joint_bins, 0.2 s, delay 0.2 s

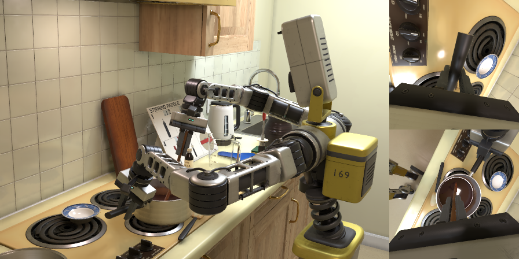R joints 105 -11 -82 65 -77 83 -58, 413 189 239, 4 31 -95, 69 68 25, 9. L joints 67 80 -68 109 -108 71 122, 465 402 93, 41 4 -91, 91 2 42, 23. Torso joints 465. Base. Camera -375 1341 673, 52 -81 -25, -83 -55 4

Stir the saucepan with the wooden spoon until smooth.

130 126 128 112 126 131 114 0 128 128 128 128 128 128 128 40 128 128 128 128
